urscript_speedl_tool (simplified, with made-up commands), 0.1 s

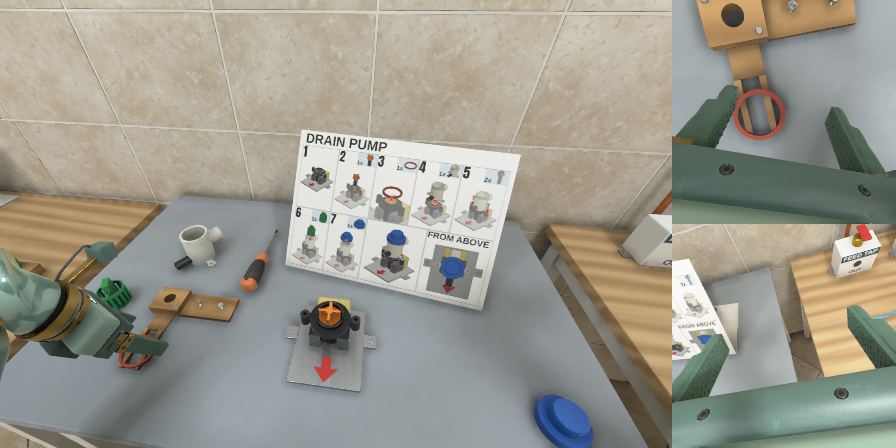R 461 97 180, 18 63 75, 98 -3 -21, 110. L -314 425 249, 21 92 33, 85 -1 -52, 82. Base. Head 8 39. Camera 487, 0 63 78, 100 0 0

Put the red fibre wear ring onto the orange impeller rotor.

right: speedl(in_tool([0.000, 0.000, 0.000, 0.00, 0.00, 0.00]), a=5)
right: rq_move(0)
left: speedl(in_tool([-0.062, -0.067, 0.001, -0.06, -0.03, 0.11]), a=5)
left: rq_move(65)
set_base([0.000, 0.000, 0.00])
set_head([0.00, 0.00])
